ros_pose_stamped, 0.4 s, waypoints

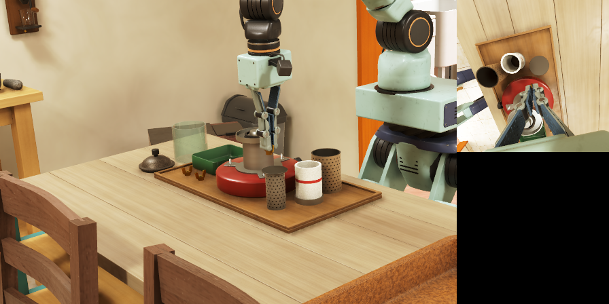R 568 89 135, -3 -4 -100, 100 4 -3, 3. Base. Camera 1494 1187 547, -57 -77 -29, -79 61 -7
pose: {position: {x: 0.5682, y: 0.0890, z: 0.1355}, orientation: {x: 0.693, y: 0.720, z: -0.025, w: 0.003}}
gripper: {position: 0.0030}
base: {forward: 0.0000, left: 0.0000, turn_left: 0.000}

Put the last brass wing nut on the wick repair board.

pose: {position: {x: 0.5723, y: 0.1774, z: 0.1287}, orientation: {x: 0.939, y: 0.345, z: -0.008, w: 0.004}}
gripper: {position: 0.0000}
base: {forward: -0.0002, left: 0.0001, turn_left: 0.000}
